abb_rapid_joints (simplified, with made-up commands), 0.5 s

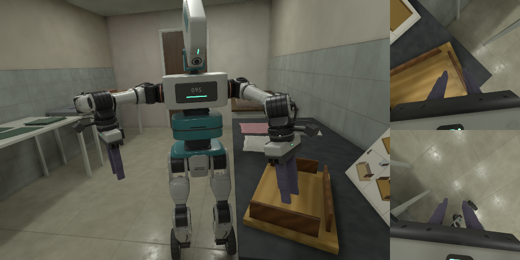R joints 87 56 -79 94 -89 98 -86, 481 -313 975, -2 3 -100, -83 -55 0, 45. L joints 79 19 -64 54 56 -98 69, 651 226 952, 16 14 -98, 65 -76 0, 45. Torso joints 371. Base. Camera 1139 -60 1321, -95 4 -30, 6 100 -5
T_ROB_R: MoveAbsJ [86.7,56.0,-78.6,93.9,-89.0,98.5,-85.6], v10, fine, tool0;
T_ROB_R: g_MoveTo 45.1;
T_ROB_L: MoveAbsJ [79.5,18.8,-63.7,53.9,56.5,-97.8,68.7], v10, fine, tool0;
T_ROB_L: g_MoveTo 44.9;
Set_torso [371.2];
Set_base [0.0,0.0,0.0];

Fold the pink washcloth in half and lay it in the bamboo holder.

T_ROB_R: MoveAbsJ [85.4,50.3,-77.7,93.3,-86.8,97.1,-72.8], v150, fine, tool0;
T_ROB_L: MoveAbsJ [79.2,22.4,-62.5,54.1,61.2,-96.6,45.8], v40, fine, tool0;
